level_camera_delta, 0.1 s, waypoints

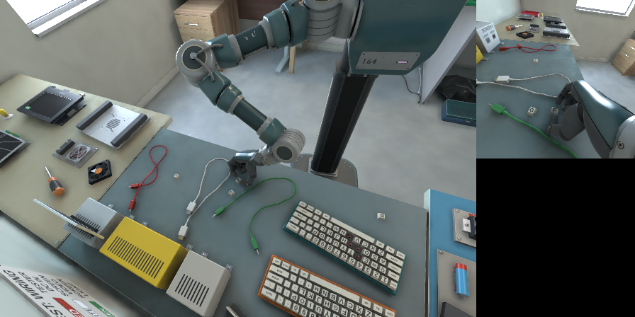R -72 621 368, -36 87 -33, -68 0 73, 11, tips 17 29 106, 18 65 108, 7 44 74, -10 40 66, -21 39 59. Base. Camera 629, -10 80 59, 99 12 0

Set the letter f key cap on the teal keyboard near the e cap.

R497506499500500500496t500502500i500495500m500500500r500500499l500500500 B500499500
